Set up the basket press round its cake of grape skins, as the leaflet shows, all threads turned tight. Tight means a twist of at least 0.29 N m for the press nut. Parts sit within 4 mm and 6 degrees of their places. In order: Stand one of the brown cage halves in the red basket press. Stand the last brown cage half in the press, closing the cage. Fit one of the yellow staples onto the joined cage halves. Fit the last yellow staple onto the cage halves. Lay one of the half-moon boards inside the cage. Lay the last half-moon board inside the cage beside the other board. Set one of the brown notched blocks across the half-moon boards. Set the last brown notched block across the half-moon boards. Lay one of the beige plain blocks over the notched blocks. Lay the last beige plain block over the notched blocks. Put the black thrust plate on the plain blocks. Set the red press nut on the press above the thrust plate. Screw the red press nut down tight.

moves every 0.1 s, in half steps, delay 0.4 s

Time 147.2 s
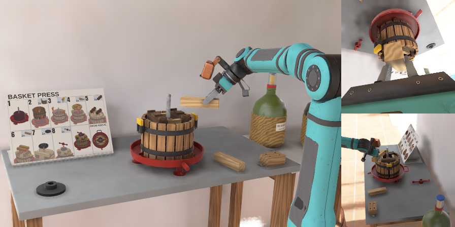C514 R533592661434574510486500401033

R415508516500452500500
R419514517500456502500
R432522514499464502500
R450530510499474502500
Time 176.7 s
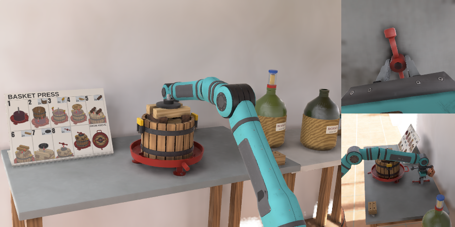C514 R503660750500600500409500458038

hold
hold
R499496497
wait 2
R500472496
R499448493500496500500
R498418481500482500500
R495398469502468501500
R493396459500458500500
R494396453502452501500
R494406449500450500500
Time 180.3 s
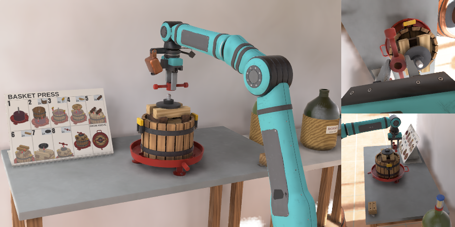C514 R501584687500600500547500412038

R494514461498478499500
R498516476
R500508489500494500500
hold
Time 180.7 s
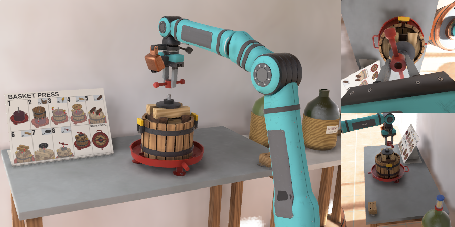C514 R499580673500600500569501427038

hold
hold
R501496499
hold
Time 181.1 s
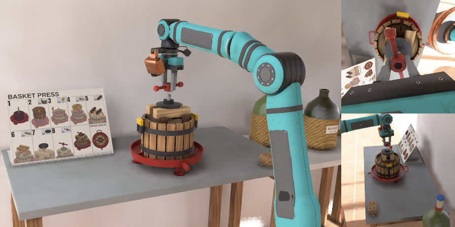C514 R498583671500600500573500431038

hold
hold
R501498499
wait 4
R504502499
R504510499
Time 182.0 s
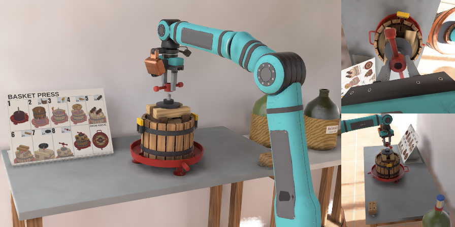C514 R498583671500600500573500431038

R504516499
R501520499
R501520499
R501518499500506500500
R501510499500542500500
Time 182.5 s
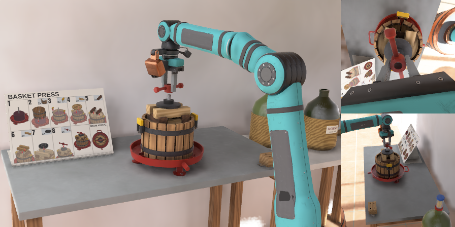C514 R499584671500600500573500431038

R501504499500584500500
R501500499500618500500
R501502498500632500500
R501502498500638500500
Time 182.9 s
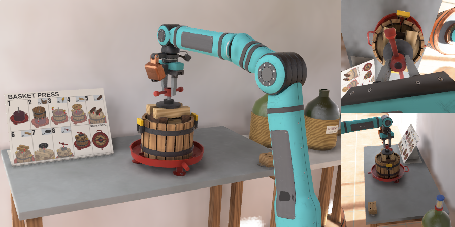C514 R499588671500600500572500430038

R501502498500640500500
R500502498500640500500
R502502498500640500500
R501502498500640500500
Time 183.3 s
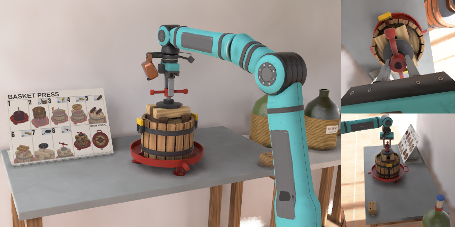C514 R499588671500600500520500402038

R501502497502640499500
R500502497502642499500
R501502499503642500500
R501502498502642501500
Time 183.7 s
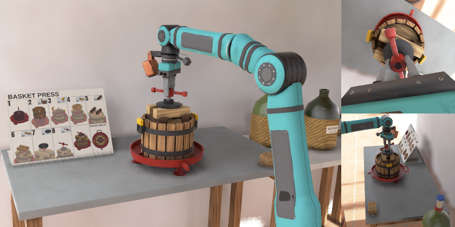C514 R499588671500600500440500420038

R501502498502640501500
R500502498502640500500
R500502498502634500500
R502500498502598500500
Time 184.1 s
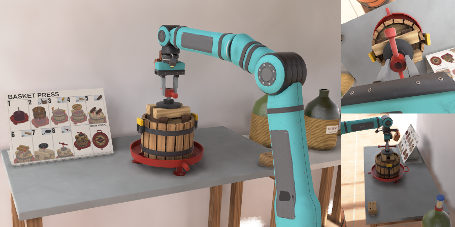C514 R499588671500600500403500474038

R501500497502558499500
hold
hold
hold
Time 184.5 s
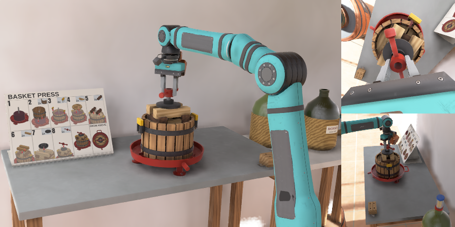C514 R499588671500600500411500547038

hold
R500502497502498499510
hold
hold
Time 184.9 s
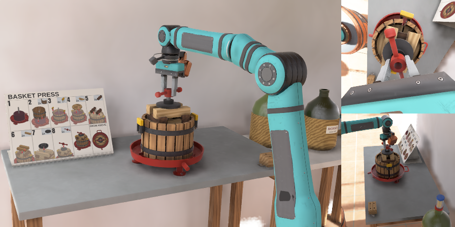C514 R499588671500600500421500561038

hold
R502496499500500500500
R502482499
R502466499
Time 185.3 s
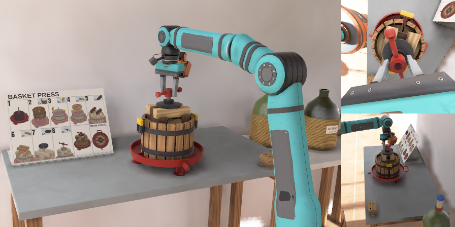C514 R499589671500600500420500561048

R509454498
R518452497
R538460497
R554470494500500500460
R562480488500500500460
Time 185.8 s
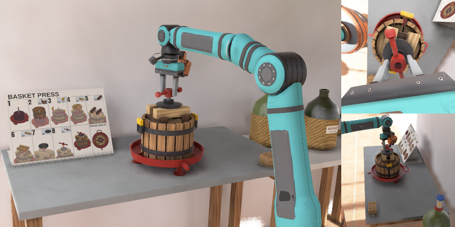C514 R499587671500600500420500560048

R557488476500500500460
R531502471
R507512462
R484522457
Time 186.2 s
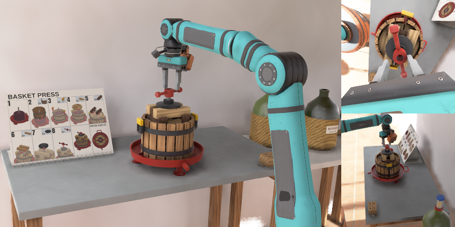C514 R504581671500600500420500561029

R470532455
R455536461
R441534469
R423524488
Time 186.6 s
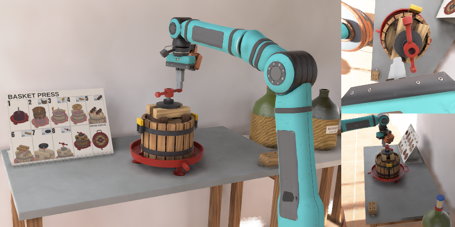C514 R509581667500600500420500561000

R410514511
R416506544
R433504574
R469502594
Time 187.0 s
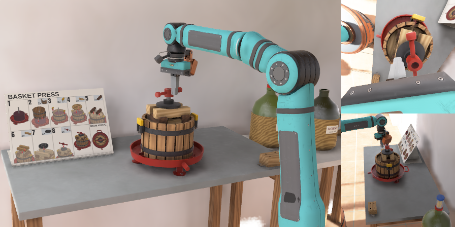C514 R503586661500600500420500561000

R508500602
R551498590
R582498565
R602498525
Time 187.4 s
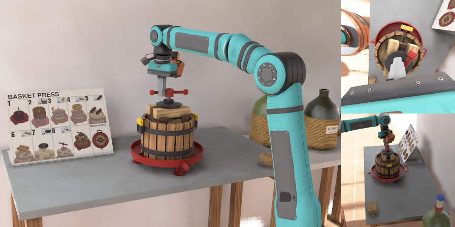C514 R490588666500600500420500561000

R606498487
R590498447
R564498416
R525498398
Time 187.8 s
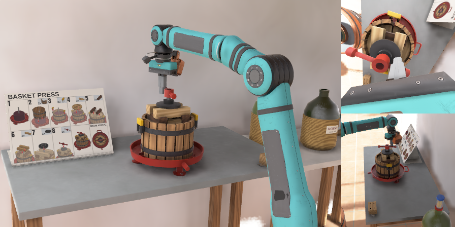C514 R496589681500600499420500561000

R486500395
R444500414
R415500439
R399500479
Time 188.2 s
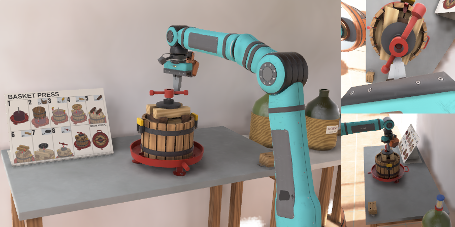C514 R509589673500600500420500561000

R398500518
R418500557
R446500587
R488500600
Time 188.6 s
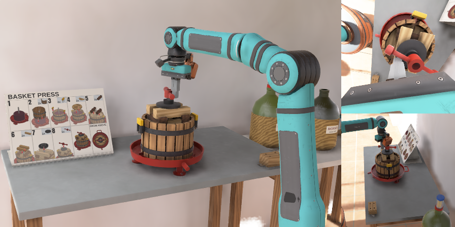C514 R503589662500600500420500561000

R528500599
R567500577
R594498551
R606498507
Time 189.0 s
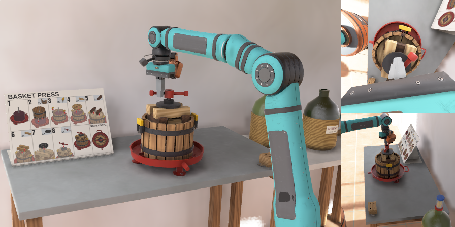C514 R489589669500600500420500561000

R603498470
R579498429
R548498405
R506498395
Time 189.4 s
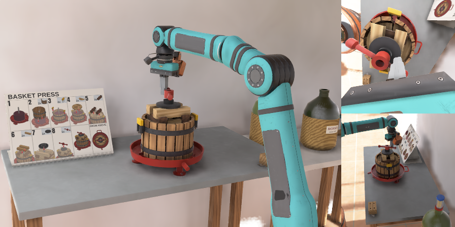C514 R495590681500600499420500561000

R465500401
R429500426
R406500456
R398500498
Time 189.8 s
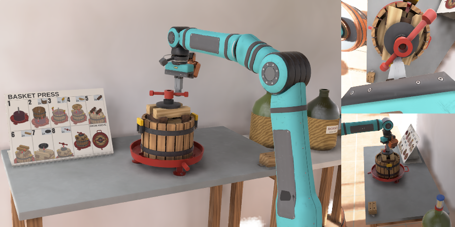C514 R509590674500600500420500561000

R404500536
R430500573
R462500595
R508500602
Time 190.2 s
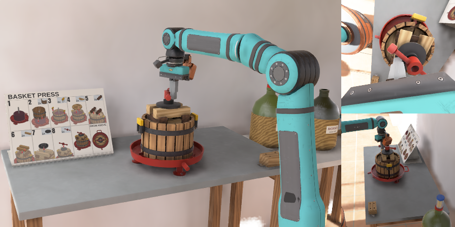C514 R501590661500600500420500561000

R548500592
R583500565
R603498532
R604498488
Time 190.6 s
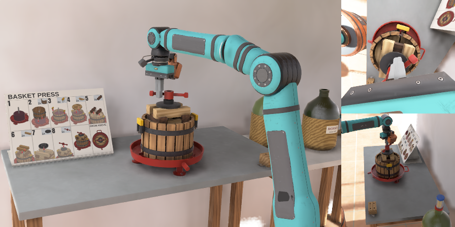C514 R489590669500600500420500561000

R594498449
R564498416
R531498399
R485498398
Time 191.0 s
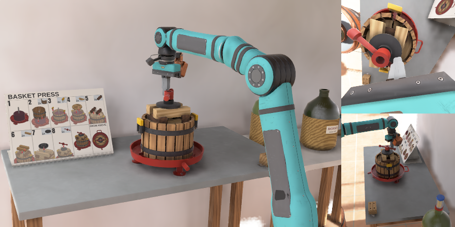C514 R500591681500600500420500560000

R448500409
R415500439
R399500474
R401500518
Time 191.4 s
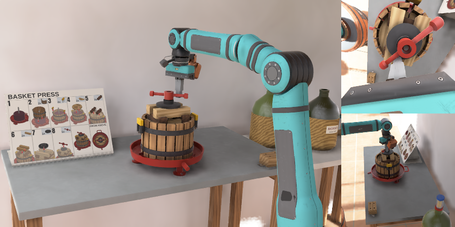C514 R509591670500600500420500561000

R413500554
R446500584
R481500600
R527500598
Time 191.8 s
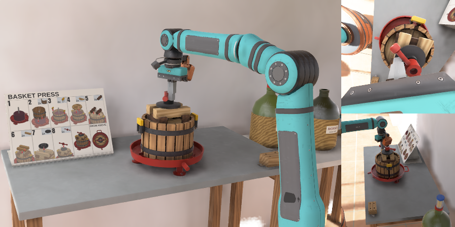C514 R499591661500600500420500561000

R562500584
R584498551
R588498523
R576498497
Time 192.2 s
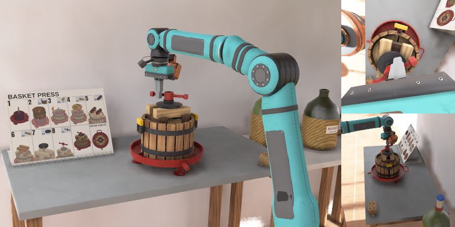C514 R489591673500600500420500561000

R562498483
R543498477
R531498479
R522498483
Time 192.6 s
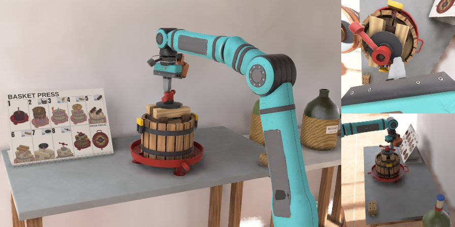C514 R498592681500600500420500560000

hold
hold
hold
hold
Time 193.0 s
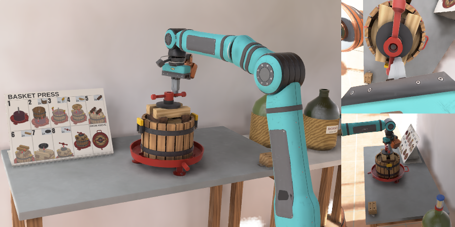C514 R505592679499600500420499561000

R505490504
R497478510
R495452514500498497500
R498424507503494498540
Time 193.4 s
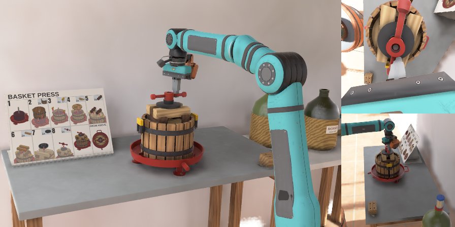C514 R506592678499600501421499561000

R496412501508488501540
R495416496514480502540
R495420484521472505540
R497422468527466508540
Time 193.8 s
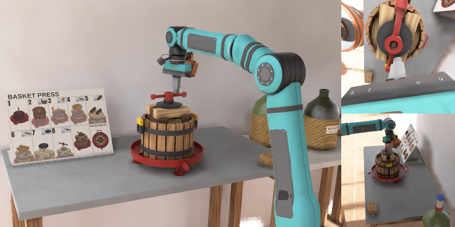C514 R506588680499600501421499561000

R496426453529464512539
R494430441529462514500
R495438440527462513500
R492444442525466513500
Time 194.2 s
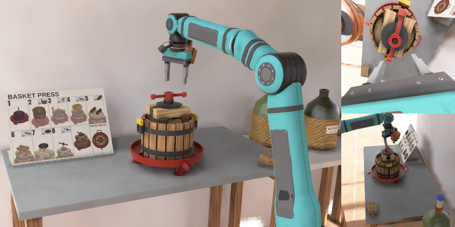C514 R505575679498600508415494552082

R495454451519470512500
R496464459516478510500
R497476474510486506500
hold
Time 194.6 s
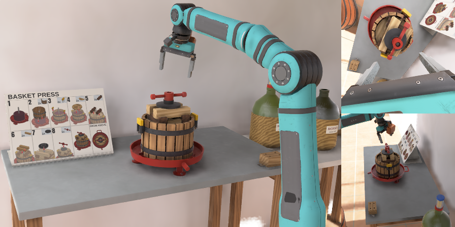C514 R504565671488597522407482531110

hold
R502498498
hold
hold
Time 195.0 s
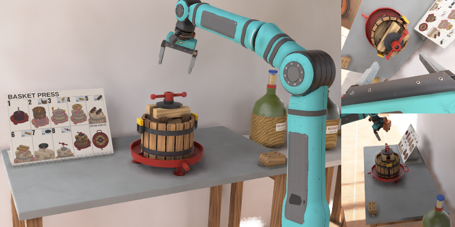C514 R503560665481594528405475518110

hold
hold
hold
hold
